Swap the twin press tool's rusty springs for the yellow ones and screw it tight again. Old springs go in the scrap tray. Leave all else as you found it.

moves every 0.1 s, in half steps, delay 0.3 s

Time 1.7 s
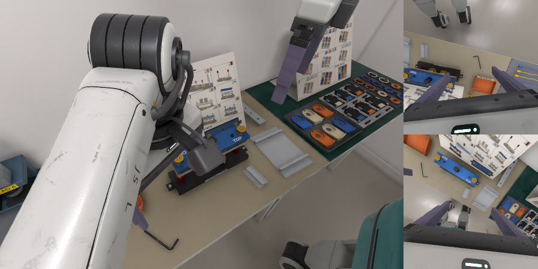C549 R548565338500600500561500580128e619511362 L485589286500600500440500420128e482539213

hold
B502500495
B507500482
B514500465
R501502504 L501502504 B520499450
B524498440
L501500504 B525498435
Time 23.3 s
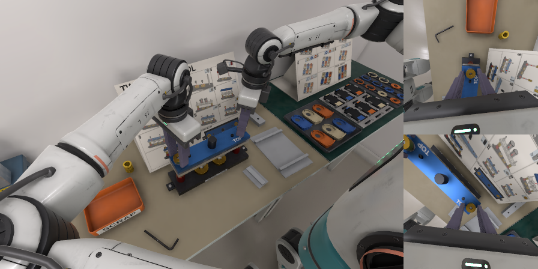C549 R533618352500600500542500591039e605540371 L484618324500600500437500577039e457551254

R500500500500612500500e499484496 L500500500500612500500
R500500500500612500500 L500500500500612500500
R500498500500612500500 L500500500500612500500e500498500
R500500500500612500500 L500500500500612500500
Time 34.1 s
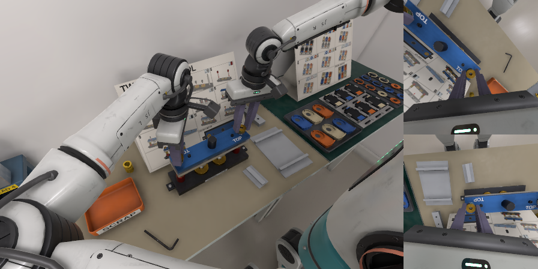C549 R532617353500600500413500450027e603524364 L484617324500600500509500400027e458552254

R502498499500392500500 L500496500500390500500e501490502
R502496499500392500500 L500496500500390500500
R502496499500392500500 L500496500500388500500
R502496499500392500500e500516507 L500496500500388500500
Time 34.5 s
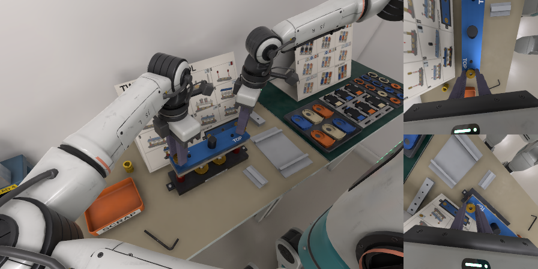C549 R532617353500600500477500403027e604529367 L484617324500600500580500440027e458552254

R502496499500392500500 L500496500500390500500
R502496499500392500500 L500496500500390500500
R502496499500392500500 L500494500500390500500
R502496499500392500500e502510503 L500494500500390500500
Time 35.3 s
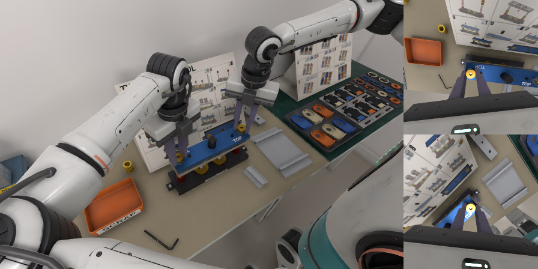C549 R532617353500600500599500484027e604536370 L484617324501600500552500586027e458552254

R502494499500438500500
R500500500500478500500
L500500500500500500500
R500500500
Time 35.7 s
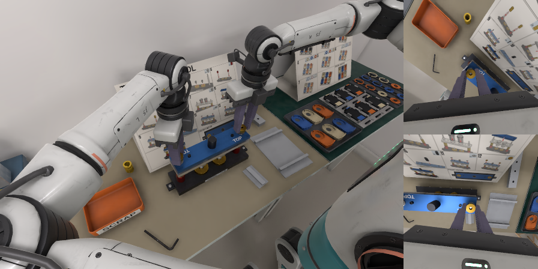C549 R533616352500600500583500556027e605539371 L484616324501600500515500599027e458550254

R500496500 L500496500
R502478499500502500500e503480498 L502480499
R505460497500508500500 L502464496500504500500
R526470485500530500500 L508474473500514500500
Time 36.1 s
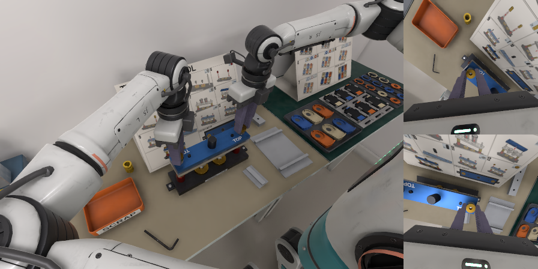C549 R533617352500600500581500559027e605539371 L484616324501600500515500599027e458550254

R549494469500554500500 L514500447500526500500
R567526457500576500500 L521532428500538500500
R577556450499592498500 L526558414498546501500
R575580451499602498500e530508511 L527578412497550499500
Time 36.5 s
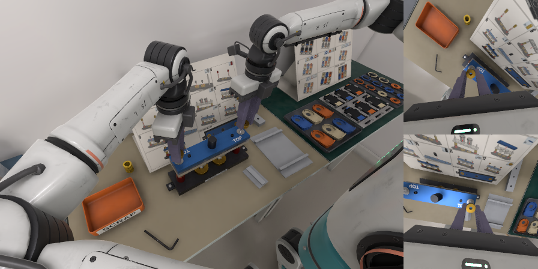C549 R537611350500600500589500545027e609534371 L485612320500600500523500597027e457549249

R569594455499606498500e516516509 L524590418499552498500
R553602464498604501500 L519598432499552498500
R536604475498598501500 L516598445500548500500
R520584486500576500500 L510582469500538500500
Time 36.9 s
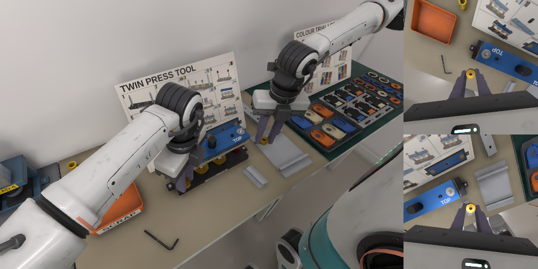C549 R553625340500600501597500477027e616536374 L491625302500600500555500583027e456555234

R508560494500548500500 L505560487500524500500
R502540499500524500500 L501540494500512500500
R500528500500508500519 L500528500500504500519
R498514501 L500516500500500500500
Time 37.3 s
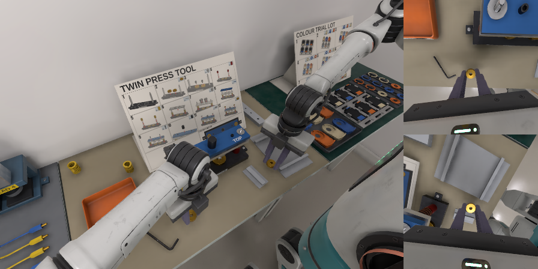C549 R559645335500600500564500424027e614545375 L494645292500600500579500561027e456562230

L500504500
R500502500
hold
hold
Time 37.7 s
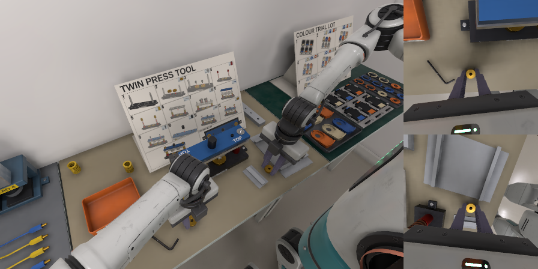C549 R560650335500600500559500419044e613548375 L494650292500600500581500559028e456563230

hold
hold
R500476500500500500503 L498478501503504501500
R498446501500502500517 L492458506507510500503
R491416501e515446497 L472448516520524501500
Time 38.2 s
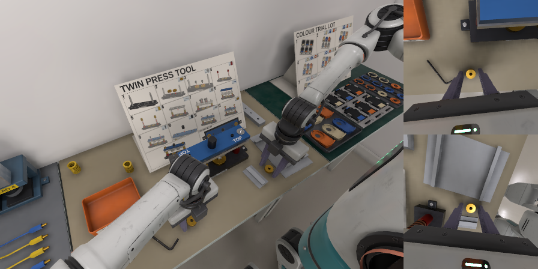C549 R560650335500600500559500419046e613548375 L494650292500600500581500559046e456563230

R481396501500504500531e512438492 L449446528533538502504
R462388501500504500500e500438486 L433450533541546506500
R445392504499504498511 L425456536541546511500
R423406504499504498500 L422460539541546513500
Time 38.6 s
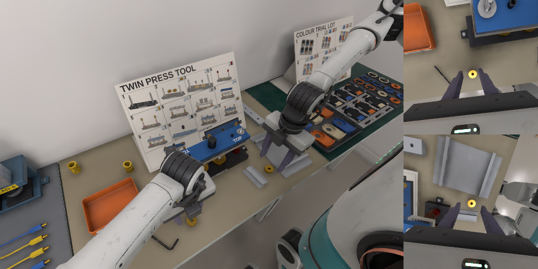C549 R557633335500600500558500418077e616538374 L488640295501599514590493543050e458559218

R407424505500504500500 L425466536539544515500
R391446507500504500500 L440474529532534515500
R382468508500504500500 L457482519522522511500
R379498507500504500500 L478490510512512507500
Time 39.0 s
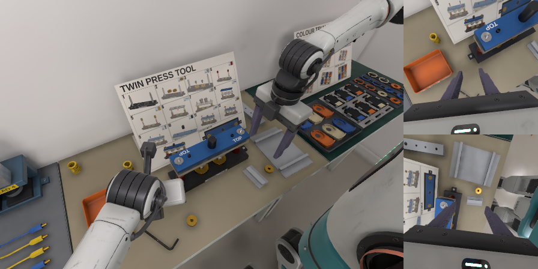C549 R542612336500600500555500417088e608529369 L472631303502590543600494508050e464556201

R384522507501504502500
R412544506502504503500
R446560506
R473566504
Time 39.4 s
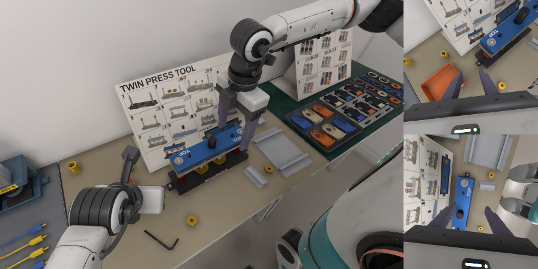C549 R516610337501600499553498415088e587534358 L466628306502585552600499497050e466555197

R491566504
R498558501501502502500
R500548500500502500460
R500526500500500500460
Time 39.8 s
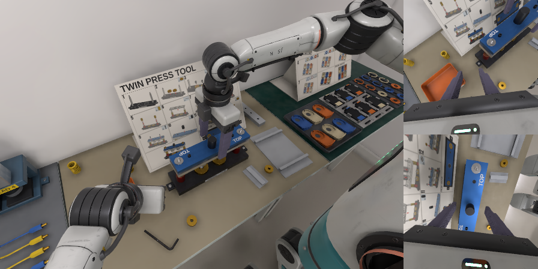C549 R509623338500600499552499414088e581542355 L466628306502585552600499497050e466555197

R501508502501500502460
R501500502501500502500
R498500501500500500460
R498500501500500500460
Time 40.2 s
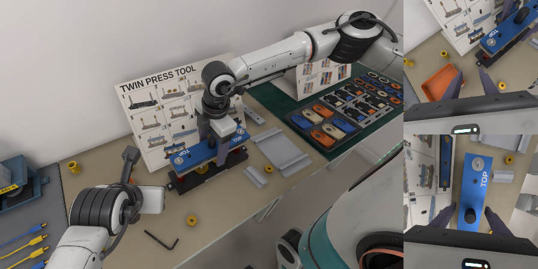C549 R509630338500600500551500414073e580545355 L466628306502585552600499497050e466555197

R501500497500500500490
R501500497500500500490
R501500497500500500490
hold
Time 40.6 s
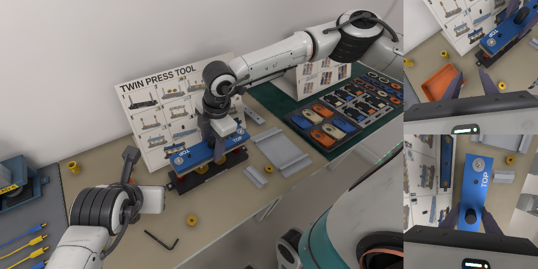C549 R509630338500600500551500414058e580545355 L466628306502585552600499497050e466555197

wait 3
R502490499
R502476499
R502456499
R499434498
R499424498
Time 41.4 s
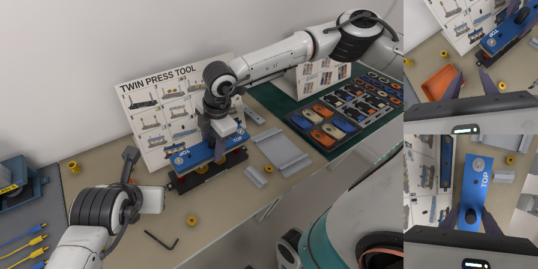C549 R509629338500600500551500414058e580545355 L466629306502585552600499497050e466556197

R502414499 L503496501
R512418507e515458504 L507480507
R527428518e530460516 L520460518
R558448535e556464537 L540444538
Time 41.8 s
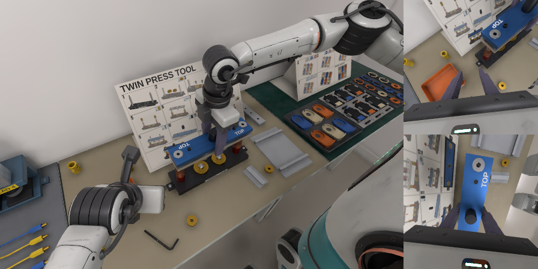C549 R509617338501600500551499414058e582539355 L466628306502585552600499497050e466556197

R584458552e581468551 L558442557
R599470561e595476554 L564460565
R601476559e598482547 L560492563e470496584
R600482558e599486539 L547534548501500502500
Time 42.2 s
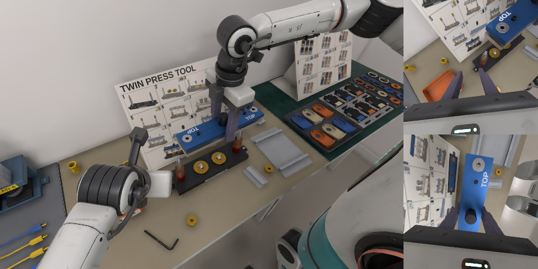C549 R520607345500600500551500414058e594532362 L473618314502585552600499497050e462555205

R600484558e602492532 L531562532
R601488559e602498525 L516570513
R600490558e602502518 L507562503
R600492558e602504511 L501552497
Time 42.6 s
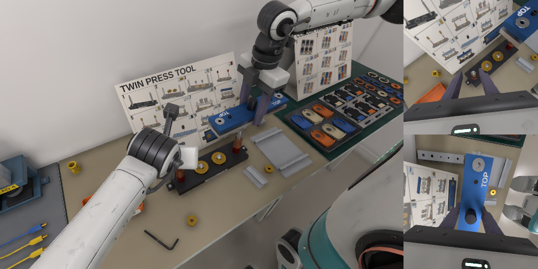C549 R542606358499600500551500414058e616530372 L484623326502586552600500497050e457556220

R600492558e602508503 L501540497
R600492558e597510497 L501524497
R595494554e591512491
R575494543e570510489
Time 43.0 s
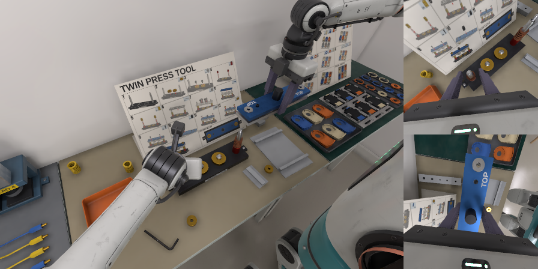C549 R564607371499600500551500414058e639532375 L484635326502585552600500497050e457560222

R554492529e546508490 L501498497500500500460
R523488513e523502494 L499498498500500500460
R505486504e503496498 L499498498500500500460
Re497494499 L499500498500500500461
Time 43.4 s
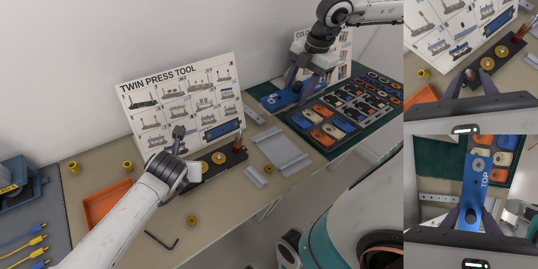C549 R581608381500600499551500414058e656536373 L485636326502585552600500497050e457560223

hold
hold
hold
hold
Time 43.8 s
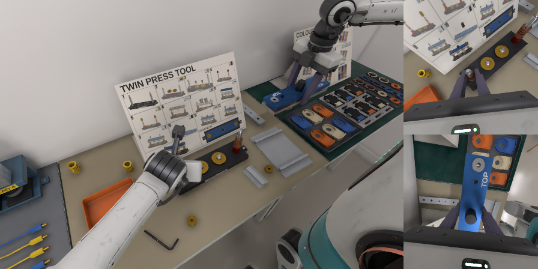C549 R582608382500600500551500414058e656536373 L484636326502585552600500497025e457560223

hold
R501486497
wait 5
R498484497
hold
hold
hold
L501476497
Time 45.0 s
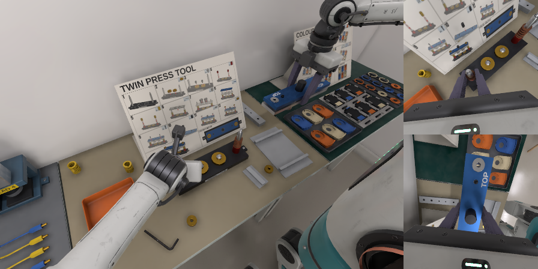C549 R582608382500600500551500414058e656535373 L484636326502585552600500497025e457560223

L501450497
L500428500
L502418499
L501416497
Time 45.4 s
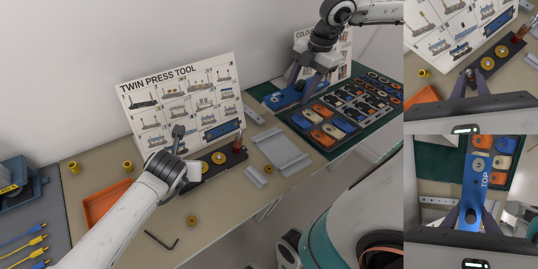C549 R582608382500600500551500414058e656535373 L484632326502585552600500497025e457559222

L498424497
L483448492500492500500
L463476484497484499500
L433506469494474499500
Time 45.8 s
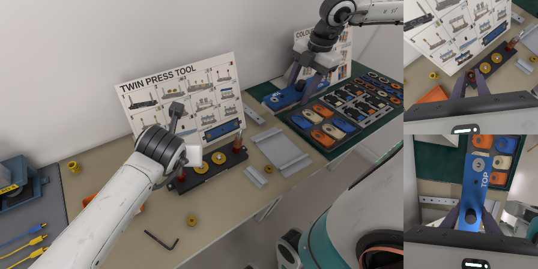C549 R582608382500600500551500414058e656535373 L484615326502585552600500497025e457555220

L407526457494464499500
L397540452497458499500
L393548450498454501500
L395554448498454501500
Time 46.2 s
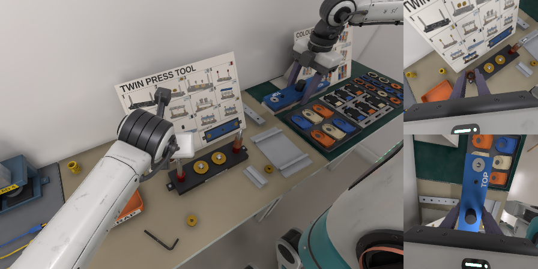C549 R582608382500600500551500414058e656535373 L473612321495587549599499512025e459554214

L396556450499454503500
L398558453502454503500
L404560454503456505500
L425560464505464504500
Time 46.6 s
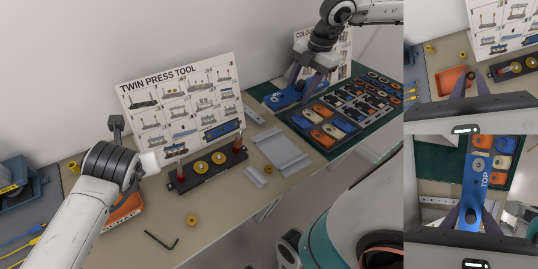C549 R582608382500600500551500414058e656535373 L450623311479588543590499545025e462556206

L449554474505472504500
L475550485
L495546496501496502500
L502540499
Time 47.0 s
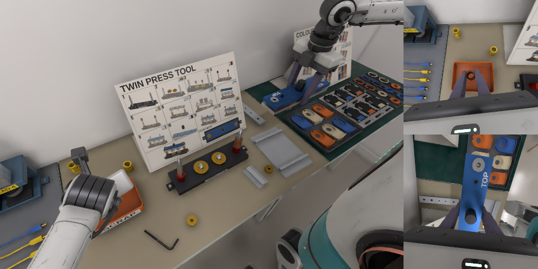C549 R582608382500600500551500414058e656535373 L432637302465586537572500569025e462558205

L502530499500500500511e493500512
L502514499
hold
hold
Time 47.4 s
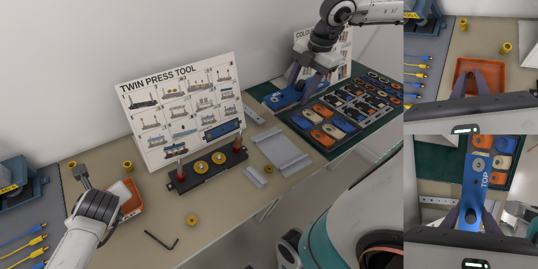C549 R582608382500600500551500414058e656535373 L430647301463586536569500572025e461559208

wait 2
L499500498
L499496498
L499474498
L498450501501500502503
L490444507
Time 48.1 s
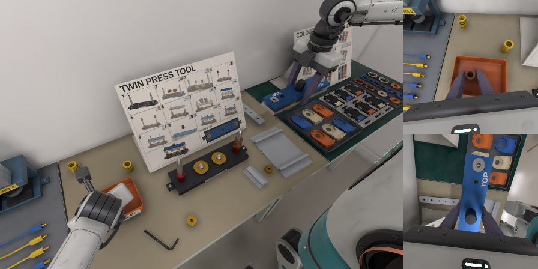C549 R582608382500600500551500414058e656535373 L430648301463586536569500572036e461559208

L477452520500498500510
L448464548500494500500
L423478572500494500504
L409488584500494500500e474500600
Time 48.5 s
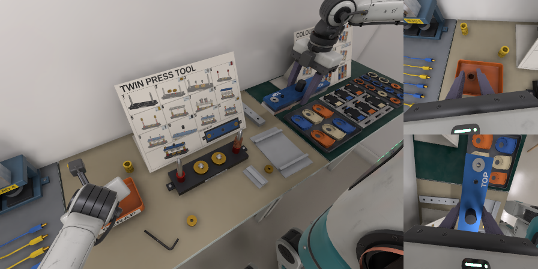C549 R582608382500600500551500414058e656535373 L428638303462585536569500572037e461557208

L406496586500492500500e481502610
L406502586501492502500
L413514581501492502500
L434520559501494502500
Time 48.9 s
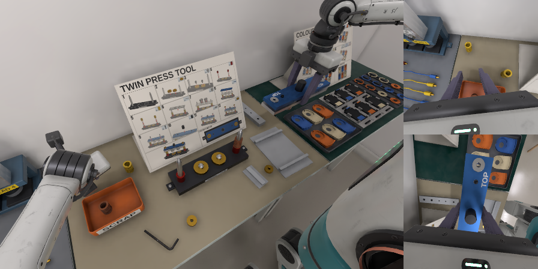C549 R582608382500600500551500414058e656536373 L411634319461586534566500575050e456558228

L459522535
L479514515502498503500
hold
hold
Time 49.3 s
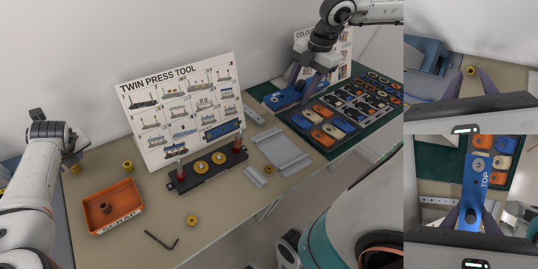C549 R582608382500600500551500414058e656536373 L395637334460586532562500578050e457563249

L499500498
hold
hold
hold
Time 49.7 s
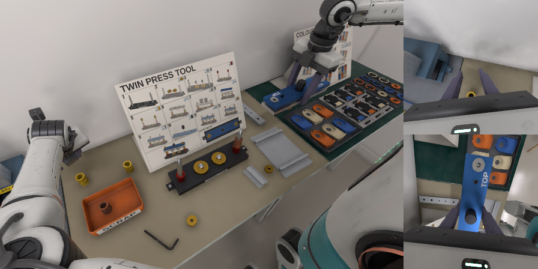C549 R582608382500600500551500414058e656536373 L393638335459585532561500579050e457563250

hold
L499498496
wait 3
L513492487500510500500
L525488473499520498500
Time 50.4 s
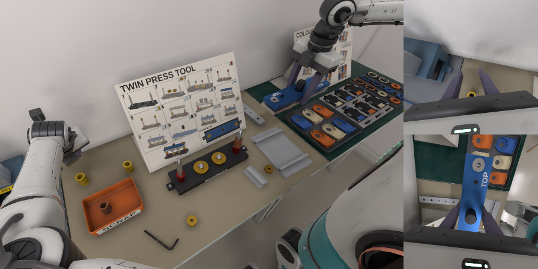C549 R582608382500600500551500414058e656536373 L393638335459585532561500579050e457563250

L540486459499530498500
L548490453500536500500
L539502461502532499500
L524516479502522499500
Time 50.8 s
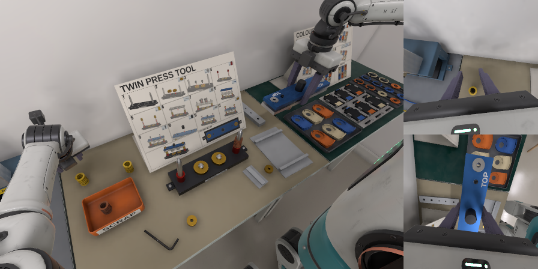C549 R582608382500600500551500414058e656536373 L398636330464586537572500570050e456562240

L512514489502512499500
hold
L501498497500500500500
hold
